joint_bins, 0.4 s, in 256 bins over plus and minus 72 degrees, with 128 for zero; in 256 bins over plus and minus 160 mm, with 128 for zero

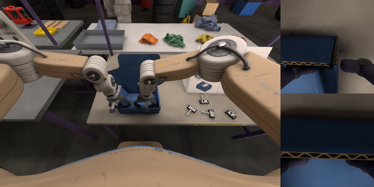R joints 92 -9 -117 78 -62 2 88, 376 -27 3, 7 2 -100, -1 100 2, 50, tips 0 -33 131, 0 33 132. L joints 89 18 -107 103 -65 -7 84, 355 110 26, 3 -15 -99, 0 99 -15, 31, tips 0 26 129, 0 -22 129. Torso joints 492. Base. Head 0 55. Camera 93 0 551, 57 0 -82, 0 -100 0

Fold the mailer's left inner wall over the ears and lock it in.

130 128 129 129 127 129 128 109 128 128 128 128 128 128 128 128 128 128 128 127 128 18 128 124 127 128 133 126 128 128 128 128 128 128
